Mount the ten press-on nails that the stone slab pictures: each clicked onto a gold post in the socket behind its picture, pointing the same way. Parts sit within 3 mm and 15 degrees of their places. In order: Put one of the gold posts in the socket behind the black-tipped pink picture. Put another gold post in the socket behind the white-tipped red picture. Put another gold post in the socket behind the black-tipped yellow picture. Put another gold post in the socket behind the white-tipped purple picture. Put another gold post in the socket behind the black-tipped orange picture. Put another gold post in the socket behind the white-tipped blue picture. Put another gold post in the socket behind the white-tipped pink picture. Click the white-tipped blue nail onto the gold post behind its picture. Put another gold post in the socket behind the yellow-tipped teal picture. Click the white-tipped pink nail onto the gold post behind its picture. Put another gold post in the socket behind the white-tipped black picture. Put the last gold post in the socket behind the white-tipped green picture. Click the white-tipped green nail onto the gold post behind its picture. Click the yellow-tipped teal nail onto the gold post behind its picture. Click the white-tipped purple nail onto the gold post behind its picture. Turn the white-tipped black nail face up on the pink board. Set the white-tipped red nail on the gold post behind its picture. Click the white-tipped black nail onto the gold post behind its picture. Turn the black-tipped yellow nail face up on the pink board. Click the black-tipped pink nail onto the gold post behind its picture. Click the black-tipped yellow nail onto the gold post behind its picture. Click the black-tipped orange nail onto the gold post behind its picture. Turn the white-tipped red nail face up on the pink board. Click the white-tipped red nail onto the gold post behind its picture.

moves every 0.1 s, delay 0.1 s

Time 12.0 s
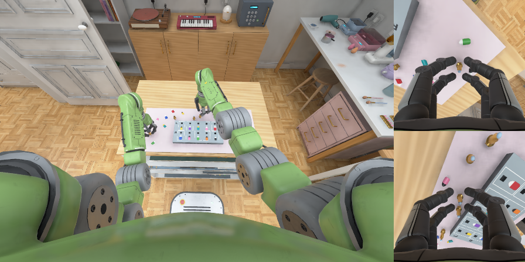C561 R508678382500600500547500412020t518482647i518518646m482518646r482482646e529600309 L430678344500600500418500442018t518518646i518484646m482484646r482516646e445628269

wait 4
R501498498
hold
hold
R501512498500497500500 L500512498
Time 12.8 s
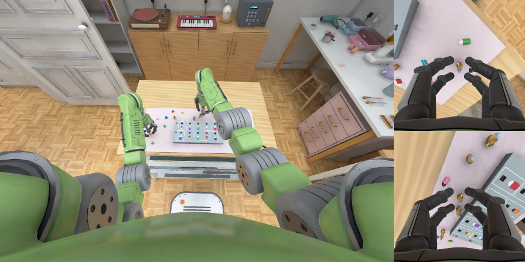C561 R508678382500600500547500412020t518482647i518518646m482518646r482482646e529600309 L430678344500600500418500442020t518518647i518482647m482482647r482518647e444628269

R500524498500495500500 L500524498
R500524497 L500525498
R500514499t500504500i500497500m500497500r500503500 L500515499500499501500t500497500i500503500m500503500r500497500
R500507498501499500500t500506500i500495500m500495500r500505500 L501506499t500495500i500505500m500505500r500495500
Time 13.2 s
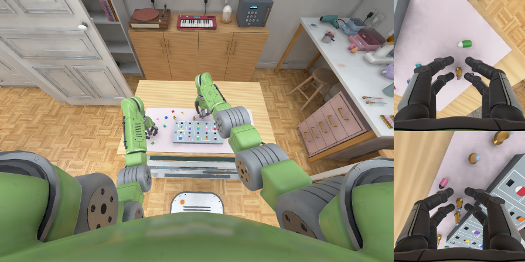C561 R508685382500600500551499414020t518482647i518518646m482518646r482482646e528601311 L429686344500600500418500442020t518518647i518482647m482482647r482518647e445630269

Rt500506500 Lt500495500i500506500m500506500r500495500
Rt500506500i500495500m500495500r500505500 Lt500495500i500506500m500506500r500495500
Rt500506500i500495500m500495500r500505500 Lt500495500i500506500m500506500r500495500
Rt500506500i500495500m500495500r500505500 Lt500495500i500506500m500501500r500499500
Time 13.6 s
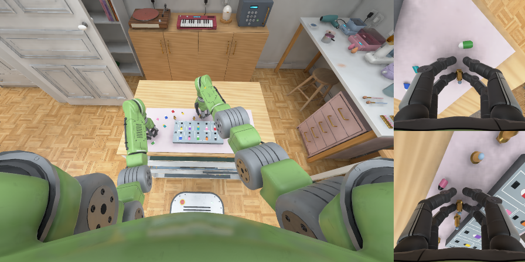C561 R508687382501600500552500415007t518490647i518512647m482513647r482487647e528601310 L429687344500600500419500441008t518512647i518488647m482487647r482514647e445631269

Rt500505500i500495500m500500499r500500499 Lt500495500i500506500
Ri500495500m500500499r500500499 L500500499t500495500i500505500
Rt500502499i500499500m500497499r500503499 Lt500498499i500504498m500507498r500494498
Rt500505497i500494497m500491497r500509497 Lt500495497i500508495m500513495r500489496
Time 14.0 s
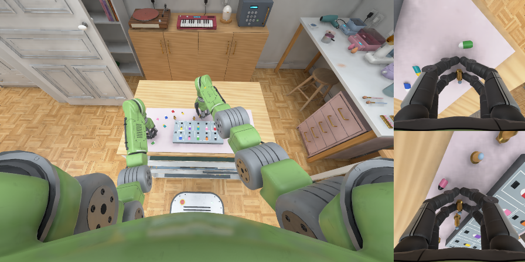C561 R508687382501600500552500414000t518494647i518508647m482513647r482487647e528601310 L429687344500600500419500441000t518507647i518493648m482487647r482513647e445631268

Rt500504498i500495497m500492498r500508498 Lt500498498i500504497m500508497r500493498
hold
R501498498 L501498499
R501494498e501503500 L501495499
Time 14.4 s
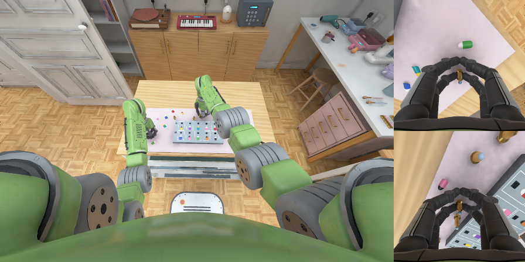C561 R508687382501600500552500414000t518495647i518508646m482512647r482488647e528601310 L429687344500600500419500441000t518507646i518494646m482489647r482513647e445631268

R501490498e502506498 L501490499
R501485498 L501484499
R501482498 L501481499
R501486498t500503498i500496498 L500487499
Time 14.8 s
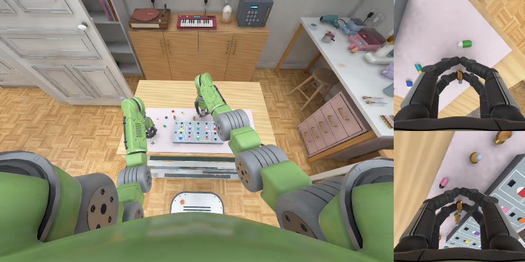C561 R508682382500600500552500414000t518495647i518508646m482512647r482488647e529603308 L429682344500600500419500441000t518507646i518494646m482489647r482513647e445629269

hold
hold
hold
R501499499 L501499499
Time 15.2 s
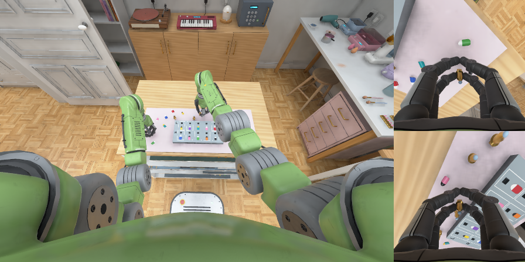C561 R508680382501600500552500414000t518495646i518508646m482512647r482488647e529603308 L429680344500600500419500441000t518507646i518494646m482489647r482513647e445629269

hold
R502495498500503501500t500502499i500497499 L502495499500501500500
R504484495501509501500 L506485499501502499500
R507479492502518502500 L512479499501504499500
